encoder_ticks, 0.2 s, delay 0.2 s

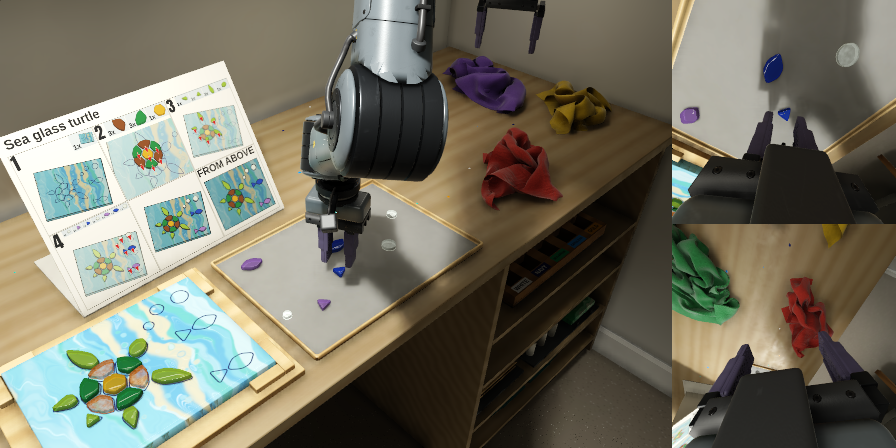R joints -50 -1 4 142 49 -92 17, 130 -320 255, 0 0 -100, -94 -34 0, 94. L joints -26 33 -34 103 -20 -61 -9, 149 207 45, 0 0 -100, -95 -31 0, 32. Torso joints 761. Base. Camera -329 829 708, 49 -63 -61, -79 -61 -1
1476,2032,2089,3662,2610,997,2244,94,1750,2425,1662,3215,1825,1353,1941,32,761,0,0,2048

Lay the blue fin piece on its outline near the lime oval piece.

1476,2032,2090,3662,2610,996,2244,94,1767,2419,1644,3178,1845,1376,1930,32,761,0,0,2048
